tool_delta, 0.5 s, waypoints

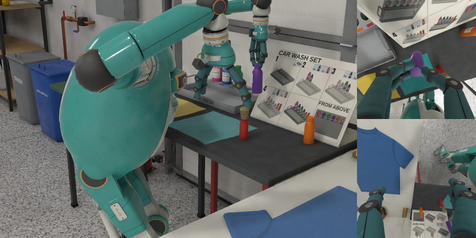R 108 353 1136, 14 98 16, -75 0 66, 126, tips 0 -75 146, 12 74 147, -12 74 147. L 304 424 1792, 0 100 -1, 23 -1 -97, 14, tips 0 18 144, 12 -11 145, -12 -16 146. Base. Camera 1468, 0 34 94, 100 1 0

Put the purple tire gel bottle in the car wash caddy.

R500500500 L505378517501500433486t500477489i500516493m500522490 B500500500
